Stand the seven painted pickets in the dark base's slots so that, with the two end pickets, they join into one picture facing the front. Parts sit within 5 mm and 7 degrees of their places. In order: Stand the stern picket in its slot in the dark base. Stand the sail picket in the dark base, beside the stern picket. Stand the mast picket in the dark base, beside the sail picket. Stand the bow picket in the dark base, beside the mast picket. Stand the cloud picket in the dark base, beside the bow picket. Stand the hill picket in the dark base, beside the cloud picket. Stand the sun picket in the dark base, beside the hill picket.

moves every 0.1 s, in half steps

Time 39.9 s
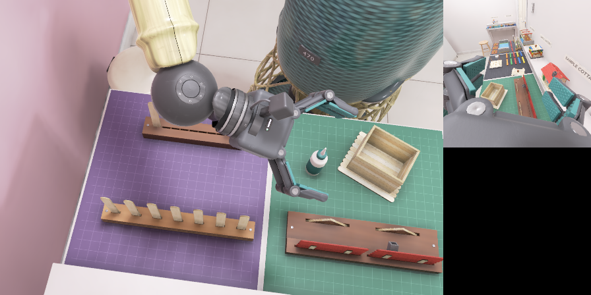C567 R547639306592534479467534412112e465571424

hold
hold
R501502504497498503500
R505506509494494507500
R507508512491490510500
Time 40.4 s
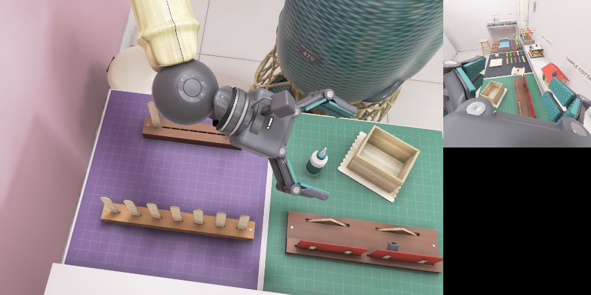C567 R548640307591536480468531411112e465571424

R509512518488486513500
R509516522483480517500
R508520527479476519500e503498501
R507524529476472522500e503498501
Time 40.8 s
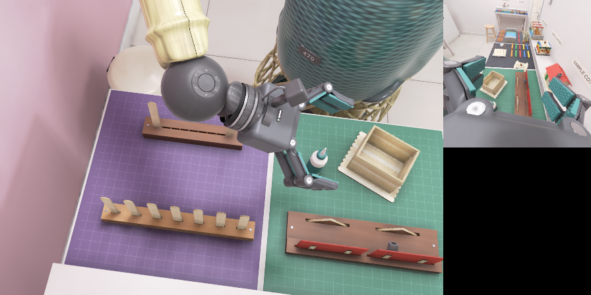C567 R549643311589543486476518405112e467570425

R507528534474468527500e511492500
R505530536473464530500
R502534538471458530500
R498538539469452531500
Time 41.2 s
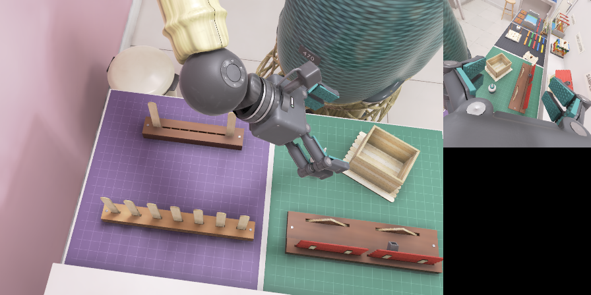C567 R550649318581559498500495400112e469568425

R493542539468446534500e518490495
R487544539469442536500
R482544537470436535500
R478544532473430536500
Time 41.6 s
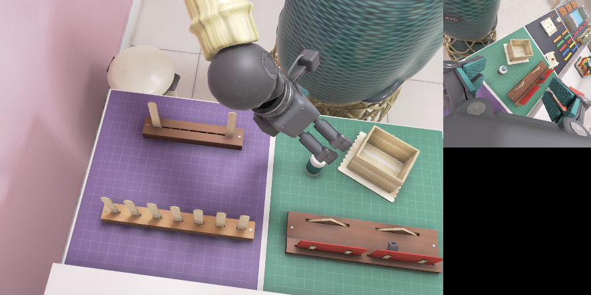C567 R547660328558581513551476418112e474565423

R472544528476426537500
R466538524479422536500
R460532519484420536500e533490479
R455528511486420537500e533490479
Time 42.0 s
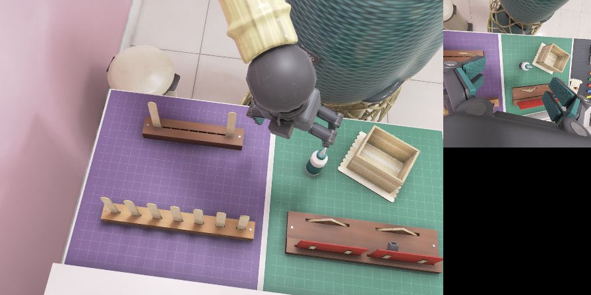C567 R540669334523595522593486466112e480563419

R456520502491420538500e536488478
R455510496497420537500e538488477
R457504489499424537500e539490479
R459496483503428537500e538490481
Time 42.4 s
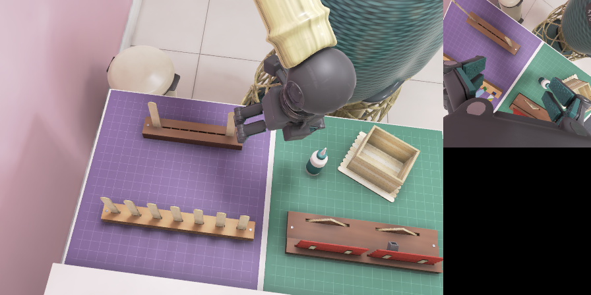C567 R530671333483597520596512526112e487561415

R462490480505432536500e535492480
R468484473507436536500e534492483
R472480472509440535500e534492483
R479478472511446534500e530494484
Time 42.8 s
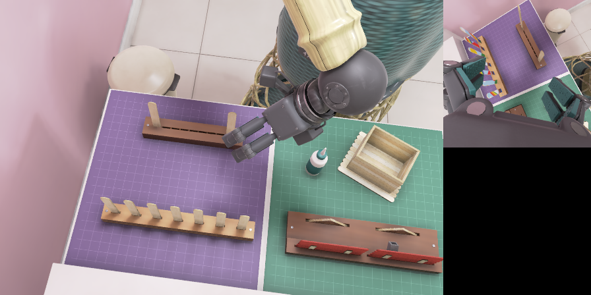C567 R523669328454588510570529565112e494559411

R485476472510454532500e528496485
R489474472510460531500e525496488
R493474475508464527500e522496490
R496478478507470525500e520496490
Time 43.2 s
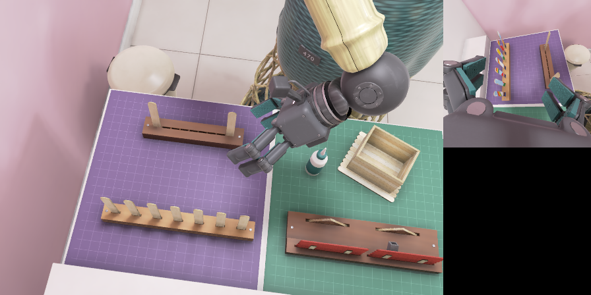C567 R519663321432573495532536588112e499559408

R499480481506476521500e516498492
R501484485506480517500e513498495
R500488489504486511500e509498496
R500494494503492507500e506500498
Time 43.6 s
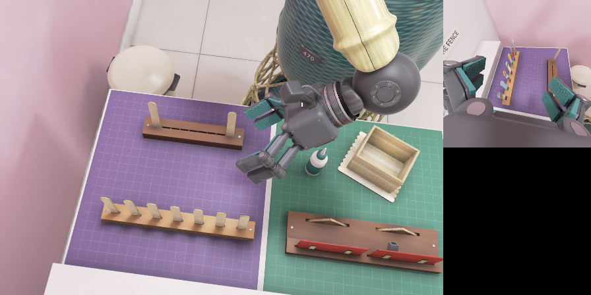C567 R519659318424564487513534593112e502558407

R500498496
hold
hold
hold
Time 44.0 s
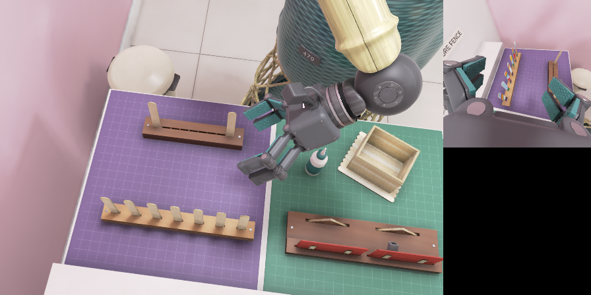C567 R519659317424563486511534593112e502558407

R493506494503500501494
R484516485508500499476
R468532472515500499500
R453544460522500500461e476534447
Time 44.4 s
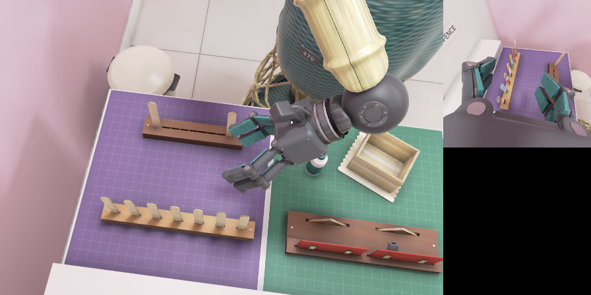C567 R514664313424564492512526596084e501561402

R443554451528500500500e470546432
R438562444530498499468e472554427
R442564449530498499500e477554429
R453562460526500501500e483552438
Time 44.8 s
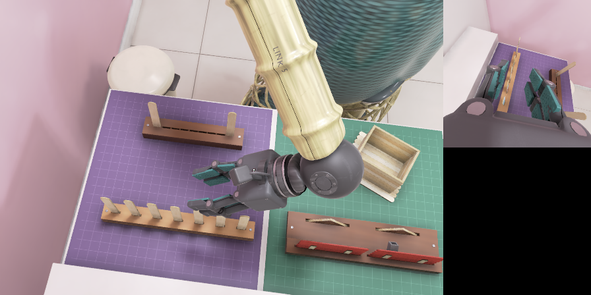C567 R501677302424565507512503599045e494572387

R472560477513500501500e490540450
R487558488e495528465
R497542497e498518479
R500526500
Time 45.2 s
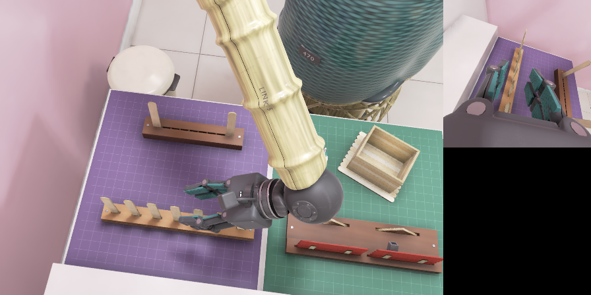C567 R498688299424564509512500599045e493580378

R500510500
hold
hold
R500500500
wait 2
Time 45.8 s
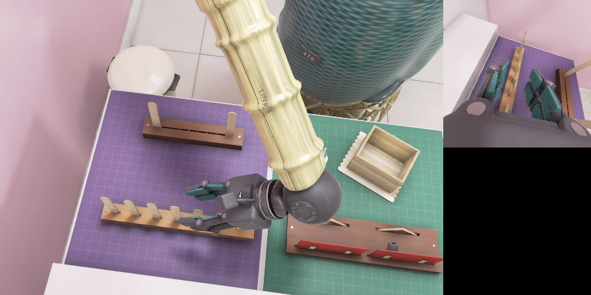C567 R498689299424564509511500599045e493580378

hold
R501498502500500500478
R501500504500500500460
R501500502500500500460
R500500500500500500476
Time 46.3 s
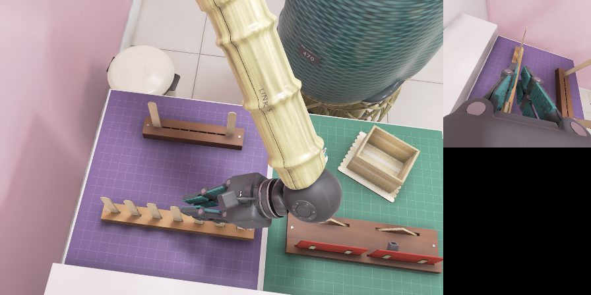C567 R498689300424564509511500599001e493580378

hold
R501498502
R500488500
R500476500
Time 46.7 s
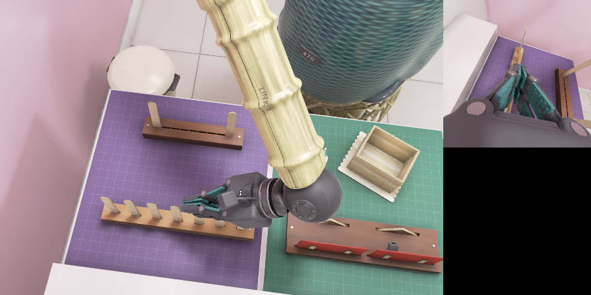C567 R498688300424564509511500599001e493579379

R500458504
R495448515e492476535
R482462541e475476548
R466484569e467474560
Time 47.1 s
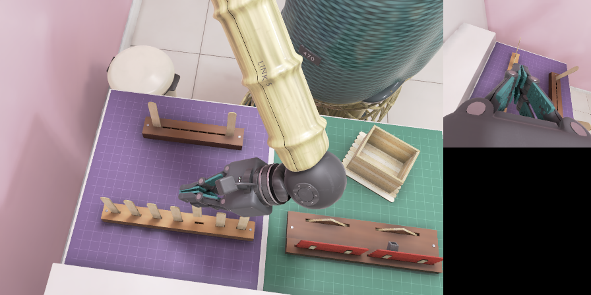C567 R496679304424565508511500599001e491574386

R458496587e462474568
R457498594e459476573
R455500596e459478578
R454502597e460482580
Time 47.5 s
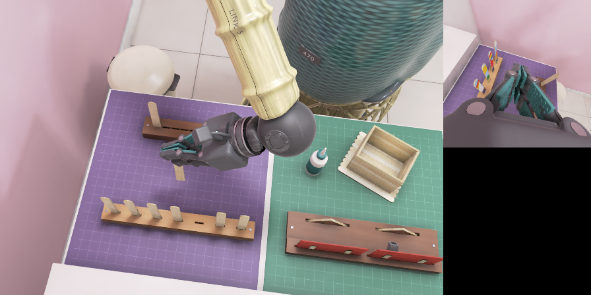C567 R486679324424565508511501599001e482569403

R455500594e460484581
R458500593e462488581
R473504585e471492569
R485510574
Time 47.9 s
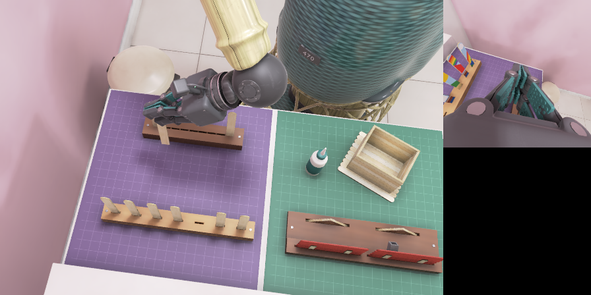C567 R478679345424565508511501599001e474566420

R495510555
R502510538
R502508523
R500508511
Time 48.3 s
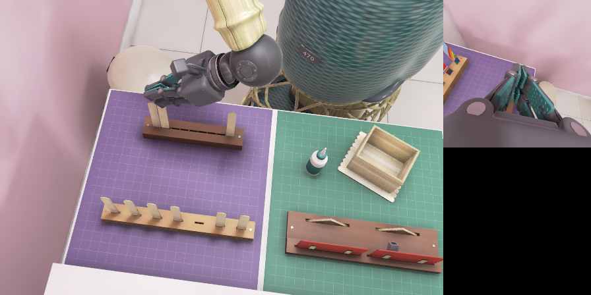C567 R477682354424565508511500599001e473565426

hold
hold
hold
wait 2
R503500501
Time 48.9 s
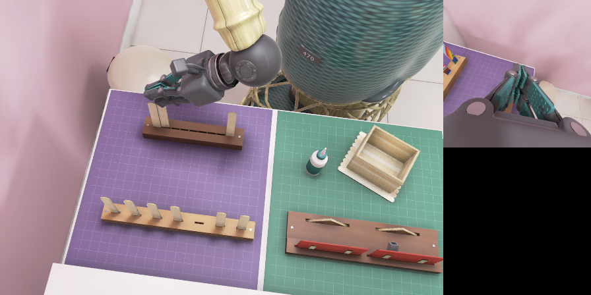C567 R477682355424565509511500599001e473565426

R503502501
R501506502
R500510500
R500510500e493508492
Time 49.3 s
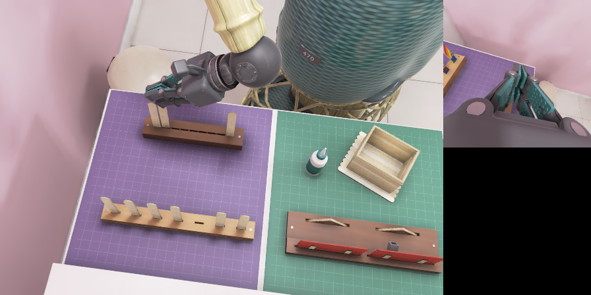C567 R477684355424564509511500599001e473565425

R502512499
R500516500
R500520500
R502520499
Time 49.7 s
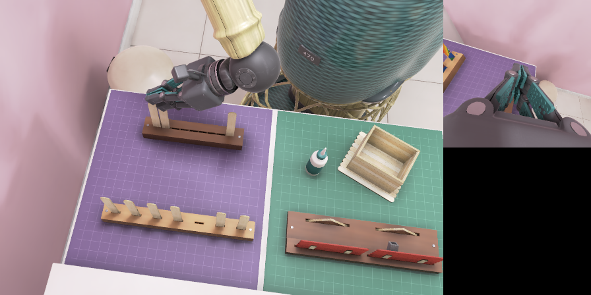C567 R477687355424564509511500599001e472567422

R502514499
R500506500
R500502500
hold
hold
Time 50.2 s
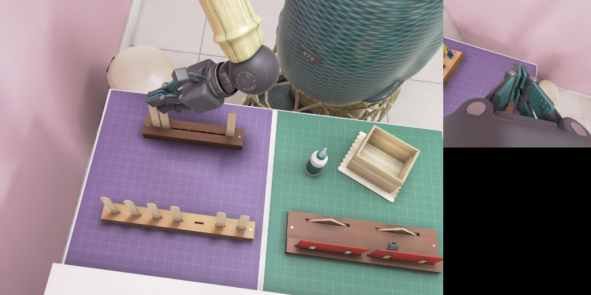C567 R477689355424565509511500599001e472568420

R500498500500500500510
hold
hold
R502500499
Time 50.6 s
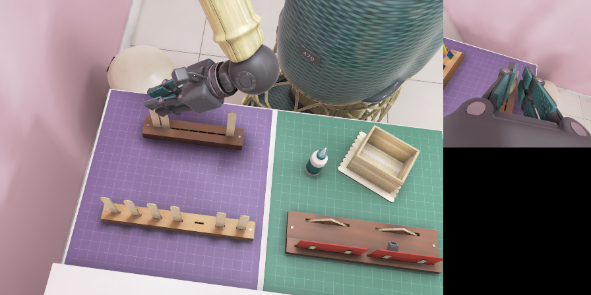C567 R477689355424565509511500599016e472568420

R502498499500500500508
R500488500
R499476498500500500521e499494520
R497456486e501492525
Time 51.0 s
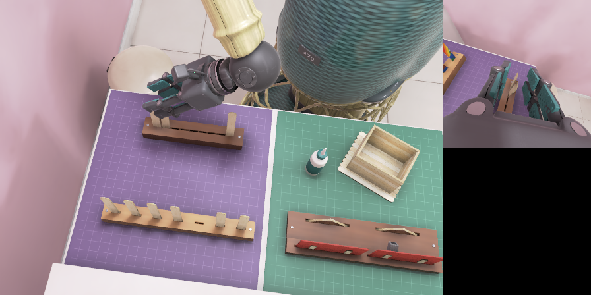C567 R477685355424565509511500599044e472567423

R494446468e505490519
R487464437501500502500e508500482
R479488405e508514443
R475500390e508522426
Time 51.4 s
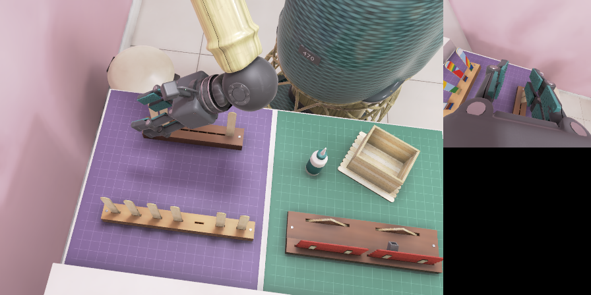C567 R474679342424564509512500599045e473567419

R475500390e508524426
R476500393499498503500e509528428
R476502393e509530428
R478508397499498503500e509532428
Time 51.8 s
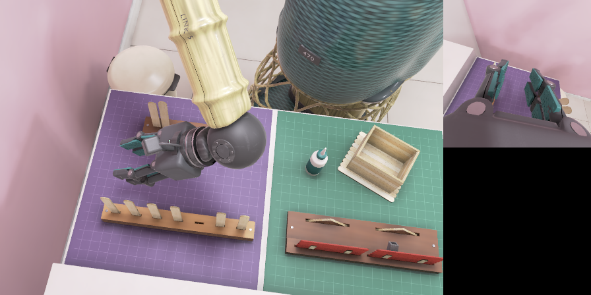C567 R468679315423564510512499599045e475573403

R480518409e508534433
R486536441e503534445
R493548471e498530460
R498540490e497520475
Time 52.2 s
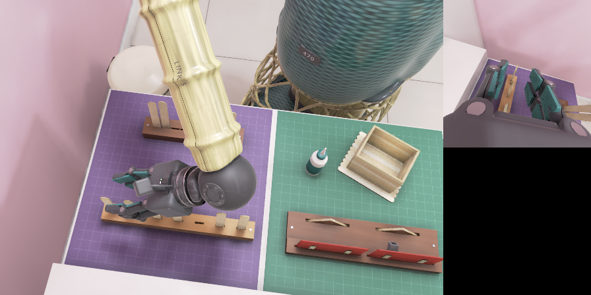C567 R465687304423563509511499599045e476580391

R500526500e497512486
R501512502
hold
R500500500500500500500
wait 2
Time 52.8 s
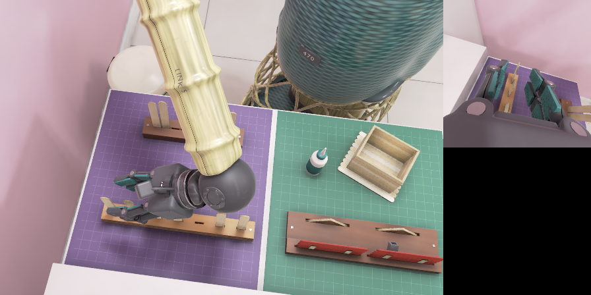C567 R465689304423563509511500599045e475582389

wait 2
R502500499500500500460
R500500500500500500460
R500500500500500500460
R500500500500500500476
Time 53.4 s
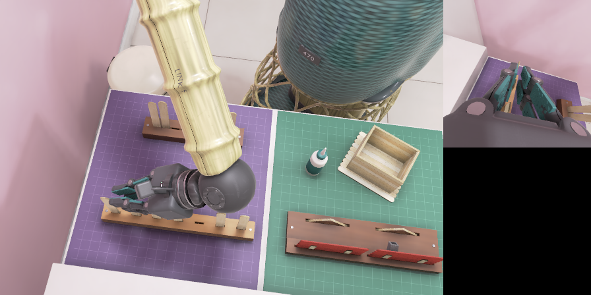C567 R465689304423563509511500599001e475582389

hold
hold
R500494500
R500486500
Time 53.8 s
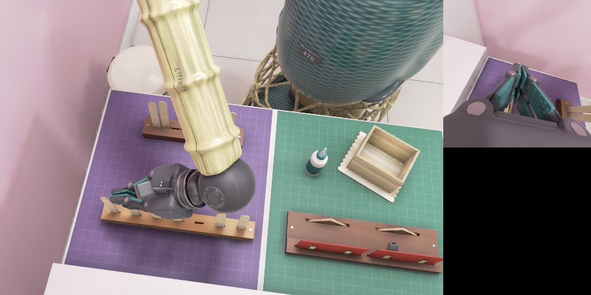C567 R465688303423563509511500599001e475581389

R503470501
R504452505e505480524
R509452522e503476535
R519472550e501474542
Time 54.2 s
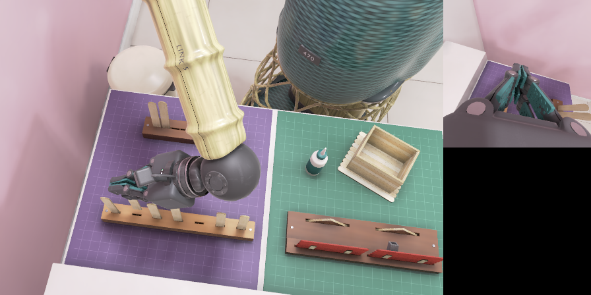C567 R467680307423563508511500599001e476577395

R530488572e503472546
R537496585e503470548
R539502592e503472548
R538504595e501474549
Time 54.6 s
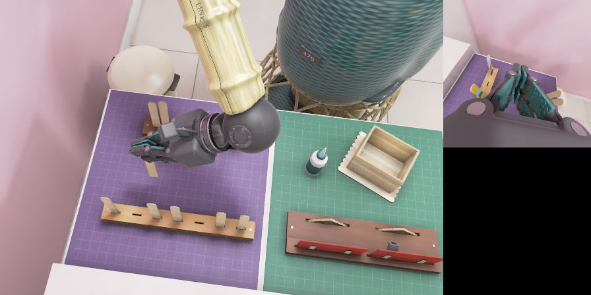C567 R475679326422563508510500599001e477571406

R538504595e503476548
R538502593e505478547
R530506585e503482542
R518510575e498488535
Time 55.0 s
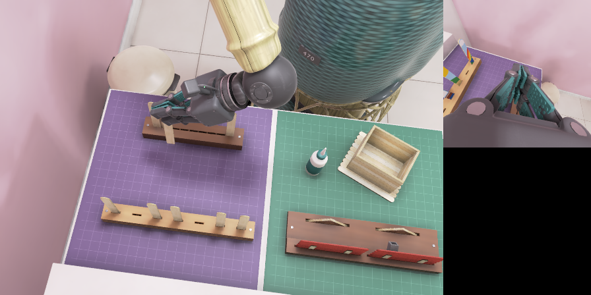C567 R482680345422563508510500599001e478566416

R509512558e495492527
R506510543e496496519
R503508529e497500510
R501508515e497502503
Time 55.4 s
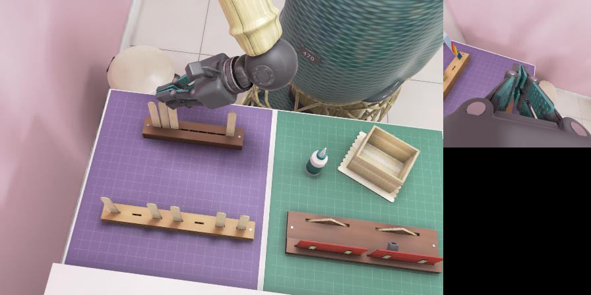C567 R483682354423563509511500599001e477564421

R500506506
hold
hold
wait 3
R499504498
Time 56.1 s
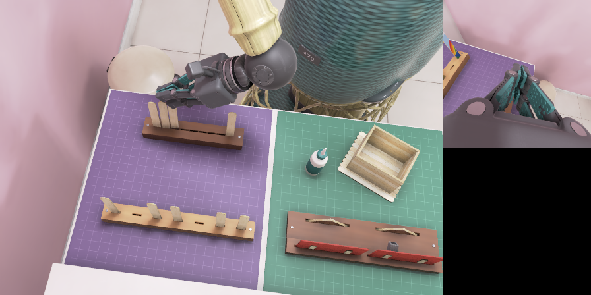C567 R483683354423563509511500599001e477564421

R499508498
R500512500
R500514500
R500516500
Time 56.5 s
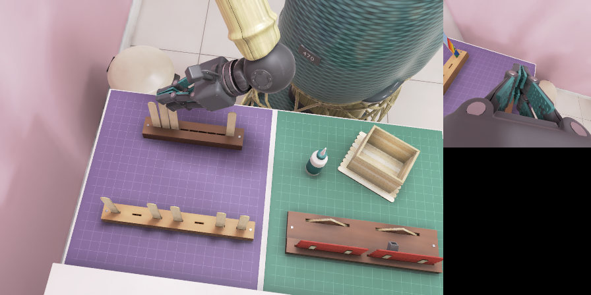C567 R483686354423563509511500599001e477565419

R500520500
R502518499
R502514499e496508484
Re495506491
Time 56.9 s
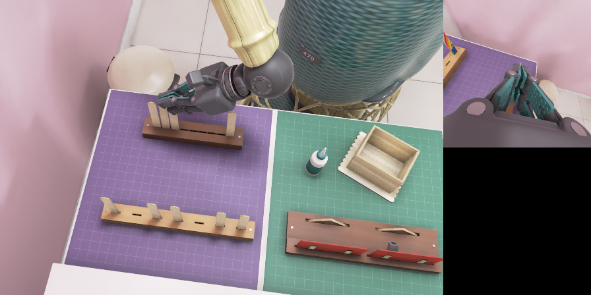C567 R483689354423563509511500599001e476567415

R500502500
hold
hold
R500502500500500500510
hold
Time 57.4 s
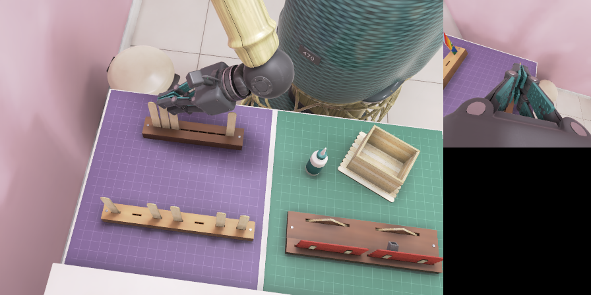C567 R483689354423563509511500599002e476567415

hold
hold
R500492500500500500508
R500482500
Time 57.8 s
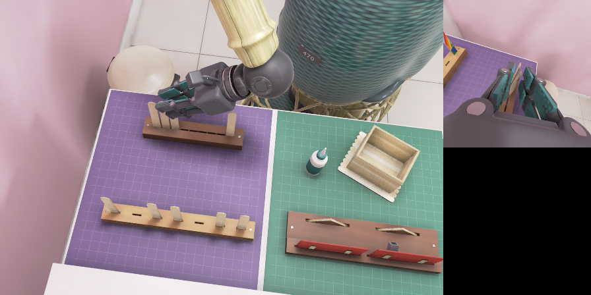C567 R483689354423563509511500599024e476567416

R502466493500500500521
R503446480e507486529
R505450451e510494505
R507476416e516508458
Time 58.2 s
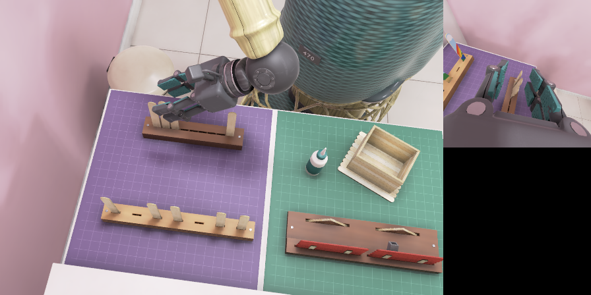C567 R483679349423563509511500599045e478564419

R511496393500500500500e519518426
R512502386e521522419
R509500389499500498500e521524421
R509500389e521526426
